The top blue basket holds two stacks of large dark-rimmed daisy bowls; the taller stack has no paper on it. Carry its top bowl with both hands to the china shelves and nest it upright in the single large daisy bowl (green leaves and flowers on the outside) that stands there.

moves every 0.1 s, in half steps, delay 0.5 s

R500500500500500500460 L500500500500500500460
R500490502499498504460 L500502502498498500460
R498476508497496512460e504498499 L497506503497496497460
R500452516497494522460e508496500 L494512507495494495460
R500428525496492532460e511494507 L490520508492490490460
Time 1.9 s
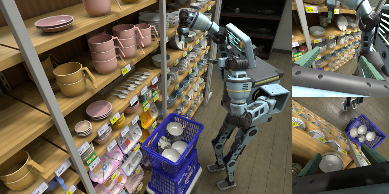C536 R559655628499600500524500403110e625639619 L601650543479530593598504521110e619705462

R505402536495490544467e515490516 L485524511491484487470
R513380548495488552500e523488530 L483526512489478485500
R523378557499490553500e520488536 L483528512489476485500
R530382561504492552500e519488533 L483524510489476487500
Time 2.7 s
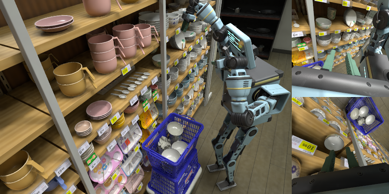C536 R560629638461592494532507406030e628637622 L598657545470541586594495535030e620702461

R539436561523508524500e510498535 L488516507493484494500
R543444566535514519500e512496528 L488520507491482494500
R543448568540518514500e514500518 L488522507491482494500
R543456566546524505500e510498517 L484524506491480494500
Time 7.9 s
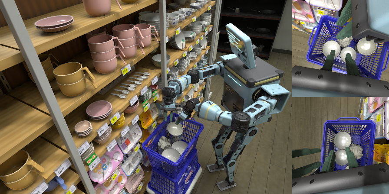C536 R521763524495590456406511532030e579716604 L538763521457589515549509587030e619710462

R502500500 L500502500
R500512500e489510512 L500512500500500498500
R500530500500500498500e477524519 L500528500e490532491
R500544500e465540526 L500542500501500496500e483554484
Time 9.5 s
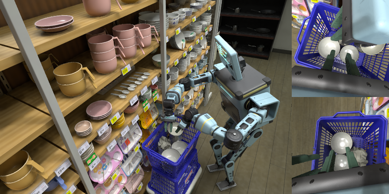C536 R521787522494588453406511533030e564740614 L538786521460590515549507587030e612739455

R500536500e490544506 L500538500e494556499
R498532500e491540504 L500532500500500502500e494550499
R498534500e491542504 L500534502e494550499
R500540500e493546504 L500540500e494554499
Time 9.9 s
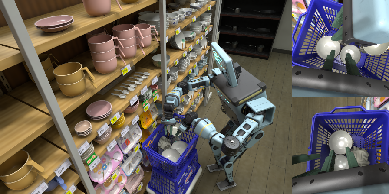C536 R521795522494588453406511533030e560751616 L538794521459590515549508587030e609752453

R500540500e493546504 L500540500e494556501
R500540500500500502500e493548504 L500542500e496558501
R500540500e493548502 L500542500e496556501
R500538498e493544502 L498538500e496554501
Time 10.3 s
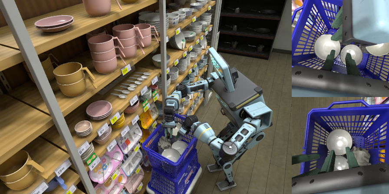C536 R521803522493588453406510532030e558760617 L538801521458590515549508587030e608763453

R500536498e493542502 L498536500500500502500e496554501
R500530500e493540502 L500530500e494550501
R498520500e495530503 L500520500e495540503
Re498514500 Le497522503
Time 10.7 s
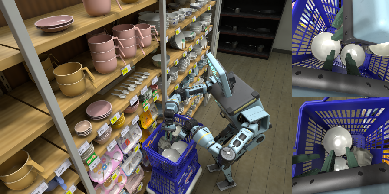C536 R521812522493588453406510533030e556770618 L538810520458590515549509587030e607776453

R500500500500500502500
hold
hold
hold
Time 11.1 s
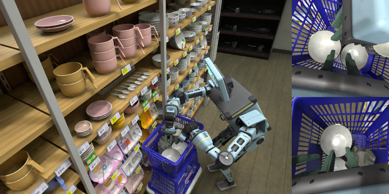C536 R521819522493588453406510533030e555779618 L538817520457589515549509587030e606787453

R498504500 L500504500
R493508494 L498508501
R484514488 L495518503500502500500
R470528478 L491534504499506498500
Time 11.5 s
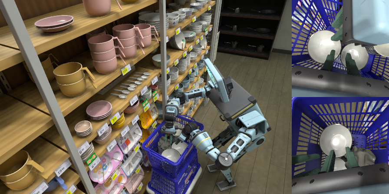C536 R521819522492588453406509533030e555781619 L538818520457589515549509586030e605790453

R460542470500502498500 L488546505497510495500
R457550467 L488556505497512495500
R460554470502502500500 L489560503497514495500
R467554475 L491560504497510497500
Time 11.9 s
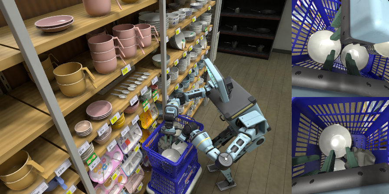C536 R520820521492588453406509533030e555781618 L538819521457589515549509586030e605790453

R474552479 L491554504
R483546486 L493550504
R489540487 L495542503500500500500
R492534492 L497536503
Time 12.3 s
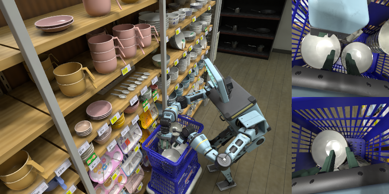C536 R511829515493588453406510534030e558783607 L535829522462591516556509582030e605794455

R497528495 L498528501
R498520500 L498518500
R498512500 L500512500
hold
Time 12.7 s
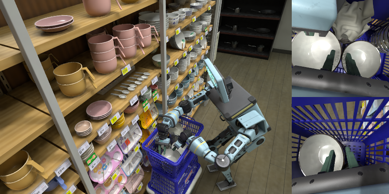C536 R507840511492588454406510534030e563786594 L534840522463591516559510580030e605799457

R500502498 L500502500
hold
R500500500500500500470 L500500500500500500470
hold
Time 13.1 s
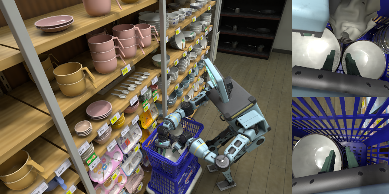C536 R506845510492588454406509534030e567787587 L533846523463591516559509580030e606801458

hold
hold
hold
hold
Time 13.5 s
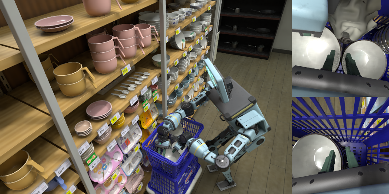C536 R506846510492588454406509534029e568786586 L533846523463591516559509580030e606802458

hold
hold
R502496492 L496494507
R502492492 L496488507
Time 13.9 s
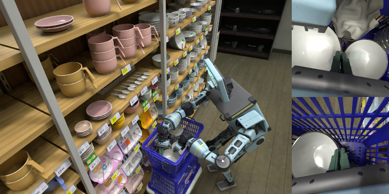C536 R506845511492588454406509533005e568786586 L534846522463592516558510581004e606802458

R502482492 L498480508
R503472495 L498470508
R503462497498506500500 L501460506500504500500
R502456499 L501452504500506500500
R502446500498508500500 L503444503500508502500
R503438503498510500500 L506436501501510502500
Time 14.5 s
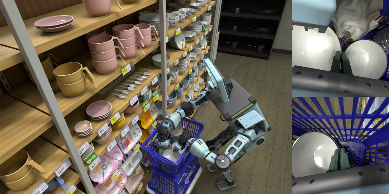C536 R506845511492588454406509532005e567786587 L533846522463592516558509581004e606801458

R506430510498516500500 L510428500501516502500
R507422514498522500500 L513420499500522502500
R508420518498528500500 L514416495500528502500
R508420518498534500500 L515418489501534502500
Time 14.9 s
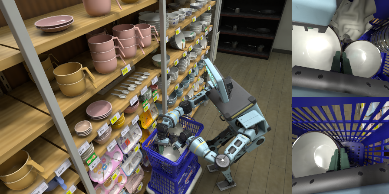C536 R506838511492589454406509534005e564784592 L534838522464592516559509580004e605798457

R510426517498536500500 L514422485501536502500
R509430513498538500500 L513424481501536502500
R509434513498538501500 L510428478500538502500
R509434515498538501500 L507430479500538502500
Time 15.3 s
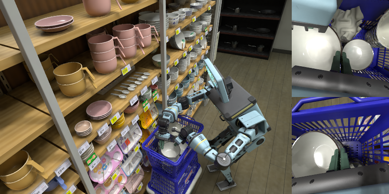C536 R506823514487589455410509543005e559779600 L535824521466592520567509574004e604791455

R507432520498536501500 L503428488501534502500
R504426526500530502500 L500424498501530502500
R500428527500520500500 L498424510501520502500
R495434521500512500500 L494430515500510502500
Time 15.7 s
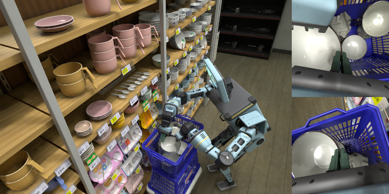C536 R508807517477589460424509564005e557770607 L538808518472592528583509555004e605784452

R492444517 L494442515
R493456511 L495454513
R494468507500502502500 L498466510
R495480503500502502510 L499478506
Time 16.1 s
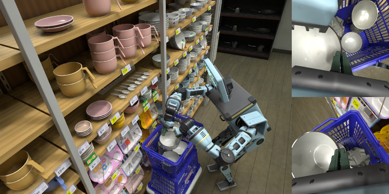C536 R510792522467588467442509581005e557761610 L539793515480592534594509532004e604777452

R498490501500502502508 L499488504
R498498500
hold
R500500500498500501500
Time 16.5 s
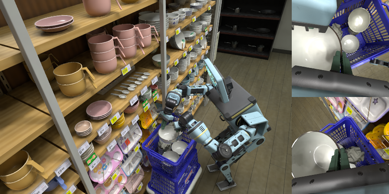C536 R509780526466589468446509583005e557755610 L538781517481592535596509528004e600769457

R500500500493502513500
R498500500486504523500
R500500500483502527500
R500498500481502528500
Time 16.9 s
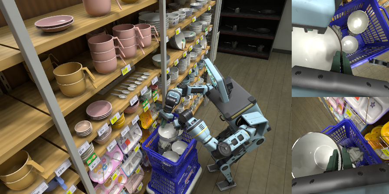C536 R509778526465588468446509584013e558753610 L538778518482592535596509528004e599768458

R498500500481502528500
R498500500483504529500
R498500500483504529500
R499500498483502527500
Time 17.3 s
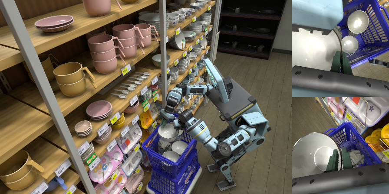C536 R508778526457583464446509584013e556755615 L538778518481592535596509528004e599768458

R500500498490500516500
R500500500497500505500
hold
R500500500500500500488
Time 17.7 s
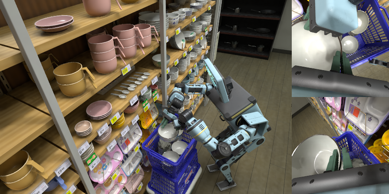C536 R508777526440567455446509584013e554759624 L538778518481592535596509528004e599768458

hold
hold
hold
hold
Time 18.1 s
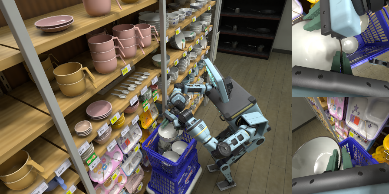C536 R508777525432555451446509584013e554762628 L538778518482592535596509528004e599768458

hold
R504498499 L500494498
R504490499e500510502 L500484498e505486497
R504476499e500508500 L500472498e506476499
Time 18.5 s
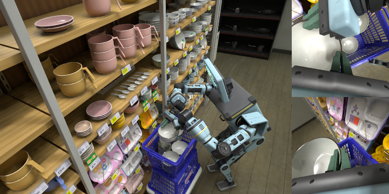C536 R507777526432555451447509584007e554762628 L538779518481592534596509528004e599768458

R504464501e502496500 L499460498e506466501
R504456501500496502500e504488501 L499454498e503462503
R504450501e504482499 L499448498e503460505
R504454499e504478501 L499450498501500504500e505460503
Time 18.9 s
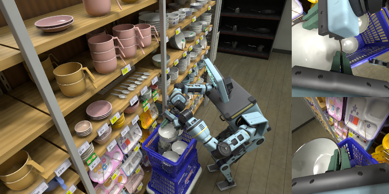C536 R507777526431555452448509585007e554762627 L538778518481592534595509528004e599768458

R504462499500494502500e505478503 L499460498e506464501
R504460499e505474503 L499456498e506460501
R502460500e505472503 L499456498e506458501
R504462501e505472503 L498458500e506460501
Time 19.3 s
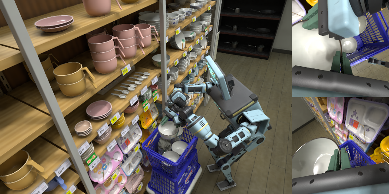C536 R508769526431555452448509585007e554761626 L538770518481592535596509528004e599761459

R504464501500496502500e505474503 L498460500e506462501
R504466499e505474503 L499462498e506464501
R504468499e507474504 L499464498e506468501
R504462499e509468504 L499458498e508460502
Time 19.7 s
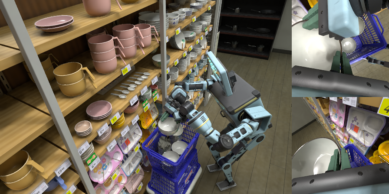C536 R508759526431554452448509585007e556755625 L538760518481592535595510528004e600752460

R504454499500494502500e509462504 L499450498e510452502
R504462499e509466504 L500458498e510456502
R504462499e511468505 L500460498501500504500e512458503
R504456501e514460503 L499452498e513450505
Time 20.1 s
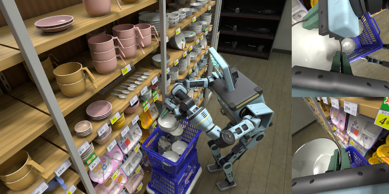C536 R508751526431554452448509585007e557748624 L538753518481592535595510528004e601744460

R504452501500496502500e516456504 L499448498e515444508
R504458501e517458504 L499452498e515446508
R504464499e520462503 L499458498e517450508
R502464499e522460501 L499458498e518448513
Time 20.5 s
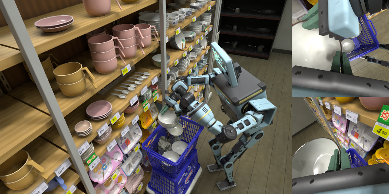C536 R508742526431554452448508585007e559740624 L539744518480592535595510528004e603734462

R502468499e527462500 L496462499e519448515
R502480500500494498500e529466501 L496474499e520454517
R500496500e527478498 L497488497500500500500e519466517
R499510498501496496500e515498499 L495502497500500498500e510488511
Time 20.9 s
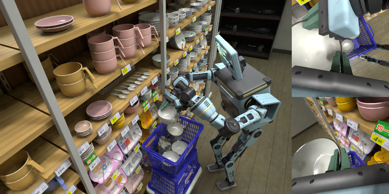C536 R508732526430553452448508585007e562730623 L539733518480592535595510528004e605723463

R498518500e502512500 L493510496e501504502
R500514500 L495508497e499508498
Le503496497
hold
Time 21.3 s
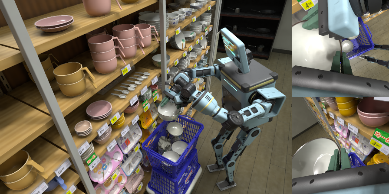C536 R508725526431553452448509585007e568721622 L539726518480592535595510528004e609712467

L504496501500500500500
hold
hold
hold
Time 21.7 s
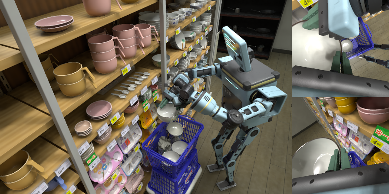C536 R507728526431555452448509585007e570721621 L537729518482592535596508528004e610711469

hold
hold
hold
hold
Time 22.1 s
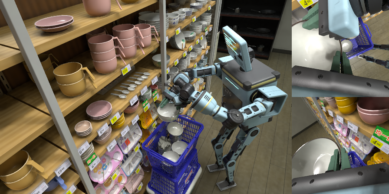C536 R507728526432555452448509585007e570721621 L538728518482592535595508529004e610711469

L500498498500500502536
hold
L500498500
L500500502500502500500
L500500500
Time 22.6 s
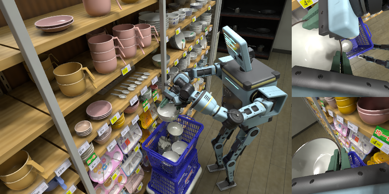C536 R507727526432555452448509585007e570721621 L538728518482592535595508529004e610711469

hold
hold
hold
hold
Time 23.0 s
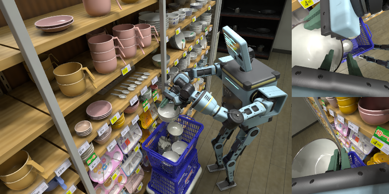C536 R508728526432555451446508584007e570721622 L538728518481592535595509529040e610711469

L500500502500506510530
L497500503499514522500
L497502505497520538500
L495504511497524553500
L493506513497520561500
L492504515498510565500
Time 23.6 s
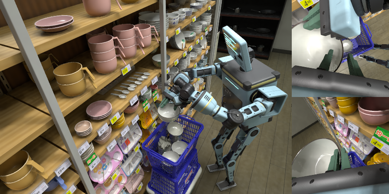C536 R508727526432555451446508584007e570721622 L538728518482592535596508528040e610711469

L493504513496494565500
L495504511495478561500
L496502507491464551500e514516487
L495502503487452544500e492488506
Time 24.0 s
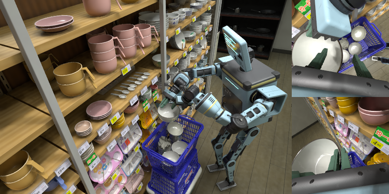C536 R508727526432555451446508584007e570721622 L537729520463585537593534515070e615716461

L496500499482446539500
L499498496479444536500e452500554
L501502496479446528500e448484559
L501500494481454520500e453434558
